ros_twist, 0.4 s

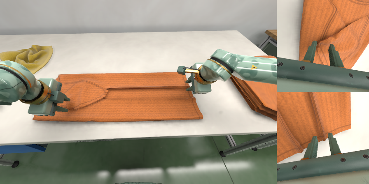R 549 -232 836, 43 1 -90, 90 1 43, 28. L 439 286 849, 30 -1 -95, 95 0 30, 32. Base. Head 0 52. Camera 199 0 1237, 62 0 -79, 0 -100 0

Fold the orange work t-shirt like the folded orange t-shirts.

right_twist: {linear: {x: -0.065, y: -0.001, z: 0.029}, angular: {x: 0.00, y: 0.53, z: 0.00}}
right_gripper: {position: 0.028}
left_twist: {linear: {x: -0.066, y: 0.003, z: 0.022}, angular: {x: 0.02, y: 0.42, z: 0.00}}
left_gripper: {position: 0.032}
cmd_vel: {linear: {x: 0.000, y: 0.000}, angular: {z: 0.000}}
head: {pan: 0.00, tilt: 0.00}
